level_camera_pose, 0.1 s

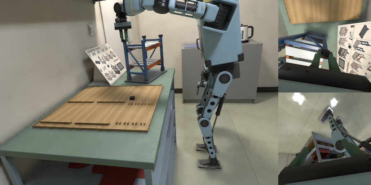R 570 758 1772, -28 83 -47, 61 -22 -76, 110. L -116 114 1361, -1 100 0, -87 -1 50, 24. Base. Camera 1271, -4 36 93, 99 10 0
R643689693472583453561478424110 L471529590499600500413499550024 B500500500

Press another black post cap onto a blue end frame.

L471529590499600500413499550000
